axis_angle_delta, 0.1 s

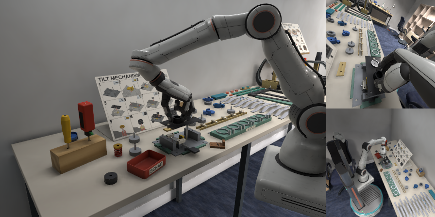R 543 36 131, 4 -15 -99, -79 -61 6, 28, tips 21 42 176, 34 92 179, 8 90 177, -14 61 79, -31 59 72. Base. Camera 134 880 476, 47 -83 -31, -87 -49 1

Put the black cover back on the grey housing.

position: 0.0 0.0 -0.2; rotation: -0.95 0.30 0.02 0.2; gripper: 1.3; thumb: 0.3 2.5 -0.8; index: -0.3 -1.8 -0.6; middle: 0.0 -0.9 -0.3; ring: -0.1 0.0 -0.1; little: 0.1 0.0 0.0
base: 0.0 0.0 0.0
